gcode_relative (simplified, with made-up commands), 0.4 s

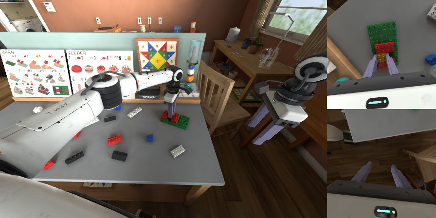R 496 -240 148, 0 0 -100, 100 -2 0, 73. L 615 119 25, 0 0 -100, -99 11 0, 30. Base. Head 17 44. Camera 146 24 515, 69 22 -69, 30 -95 0

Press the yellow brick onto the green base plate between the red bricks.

T2 G91 G1 X0.0 Y0.1 Z14.0 A0.1 B-0.2 C0.0 S41.4
